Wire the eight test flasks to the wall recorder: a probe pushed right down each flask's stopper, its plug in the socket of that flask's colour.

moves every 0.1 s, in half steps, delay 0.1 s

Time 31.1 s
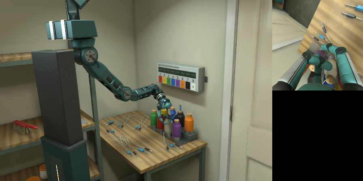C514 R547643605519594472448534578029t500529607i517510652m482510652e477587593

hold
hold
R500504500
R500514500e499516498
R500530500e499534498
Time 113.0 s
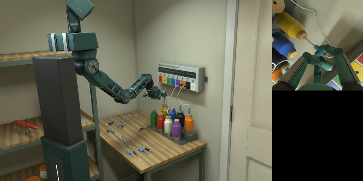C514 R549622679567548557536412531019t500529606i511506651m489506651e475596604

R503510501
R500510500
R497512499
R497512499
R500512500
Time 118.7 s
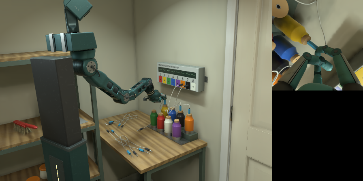C514 R550628680568545558534411529012t500529606i506503649m494504649e474596603

R502548503
hold
hold
hold
R505524504
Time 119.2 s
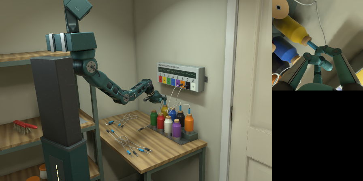C514 R550628680569543558533410527012t500529606i506503649m494504649e474596603

R505504504
R505500504
hold
hold
hold
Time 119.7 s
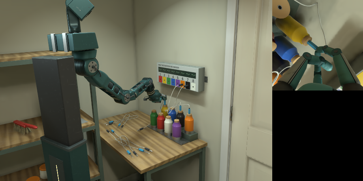C514 R550628680567547557536412530012t500529606i506503649m494503649e475596604

Ri512507500m488507500
Ri511506499m489506499
Ri511506499m489506499
R501498502i511506502m489506502
Ri504502503m496502503
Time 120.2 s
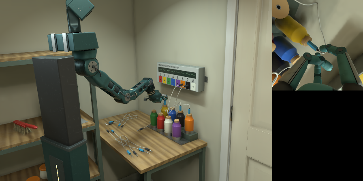C514 R550628681567547557536412531027t500529606i515509648m484509648e475595604

Ri501501504m499500504
Ri498499503m502499503
R500502500m502499501
Rm502499500
hold
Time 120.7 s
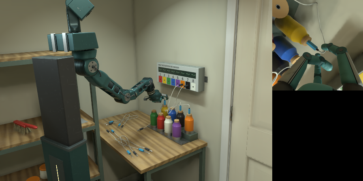C514 R550628681567547557536412530031t500529606i518510652m482511652e475595604

hold
R490492490
R476482479
R460474466
R447472456
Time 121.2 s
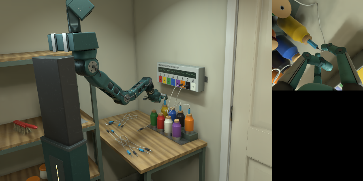C514 R547626678567547557536412530030t500529606i517510653m483510652e472600601

R432478449502502496500
R418488445504502495500
R412512451495494503500
R413536465483488510500
R426562492474478515500
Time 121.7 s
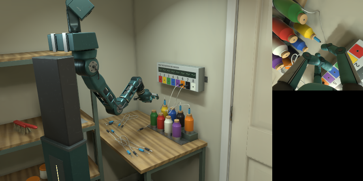C514 R526624665566549558536413533030t500529606i517510653m483510652e459612591

R440580516470472517500
R449588532468468521500
R455590535468470521500
R457588534471470521500
R460586530472472520500
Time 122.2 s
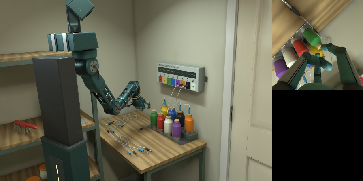C514 R510646670540573555536432564029t500529606i517510653m483510652e460608598

R464582525474472519500
R468576521476474518500
R475564512478476515500
R482552505485480511500
R488542500492490507500
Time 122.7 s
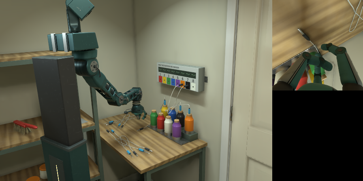C514 R501666676516589544528453584029t500529606i517510653m483510652e465597610

R495532499
R499518498498500501500
hold
hold
hold
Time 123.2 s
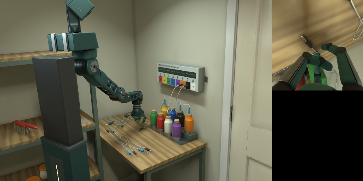C514 R500672676512590542526456586029t500529606i517510653m483510652e466594612

hold
R504490500501510497500
R510480501502520496500
R512476500504530495500
R512478498508540493500
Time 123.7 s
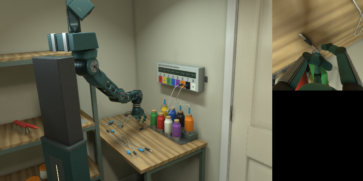C514 R502669676520589541536454581029t500529606i517510653m483510652e465596610

R510488497511546491500
R506500494513548490500
R503512494514544492500
R501520495515536494500
R501526497509520495500
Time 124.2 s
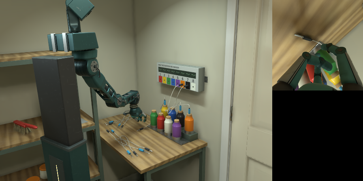C514 R505669674543582538560443555029t500529606i517510653m483510652e459603604

R499526498503506498500
R500516500
hold
hold
hold
hold
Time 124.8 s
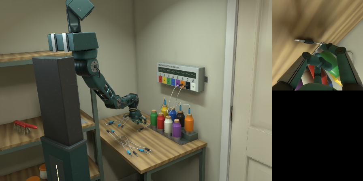C514 R505673674544581538561441553029t500529606i517510653m483510652e459604604

R491520492500498500500
R482538485500496500500
R482542485500496500500
R488534491
R494526494
